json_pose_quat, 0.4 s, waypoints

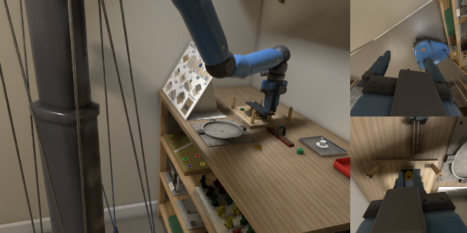R 528 -468 932, 0 0 -100, -76 65 0, 23. L 338 416 974, 0 0 -100, 0 -100 0, 94. Base. Camera -678 -551 1367, 85 36 -39, 40 -92 4
{"right": {"position": [0.528, -0.468, 0.932], "rotation": [0.001, 0.420, -0.908, 0.000], "gripper": 0.023}, "left": {"position": [0.338, 0.416, 0.974], "rotation": [0.001, -1.000, 0.000, 0.000], "gripper": 0.094}, "base": [0.000, 0.000, 0.000]}

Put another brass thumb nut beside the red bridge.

{"right": {"position": [0.527, -0.468, 0.932], "rotation": [0.001, 0.760, -0.650, 0.001], "gripper": 0.000}}
